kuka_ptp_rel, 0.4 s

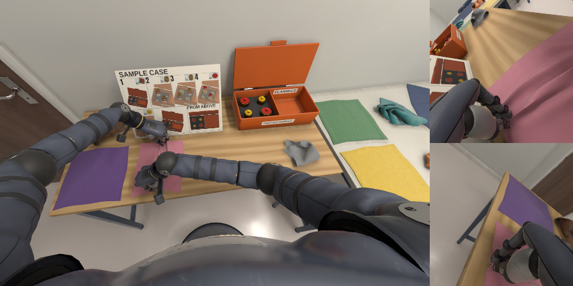R joints 35 -2 -76 82 39 -56 -10, 352 207 866, 0 1 -100, 12 99 1, 0, tips 13 38 125, 23 45 124, 6 49 126, -10 43 56, -22 42 51. L joints 58 31 -79 55 111 -63 -89, 559 176 866, 0 0 -100, 13 99 0, 0, tips 13 -38 125, 24 -48 125, 6 -48 125, -10 -42 57, -22 -41 51. Torso joints 829. Base. Head -8 58. Camera 117 -10 1526, 53 -7 -85, -14 -99 0

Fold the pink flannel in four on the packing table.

R: PTP_REL {A1 0.31, A2 0.15, A3 0.24, A4 1.19, A5 -0.08, A6 -1.01, A7 0.59}
R: GRIP(0.4)
L: PTP_REL {A1 0.44, A2 0.84, A3 0.00, A4 1.85, A5 -0.34, A6 -0.03, A7 1.31}
L: SET_ring({ring_x -1.0, ring_y -0.6, ring_z -0.5})
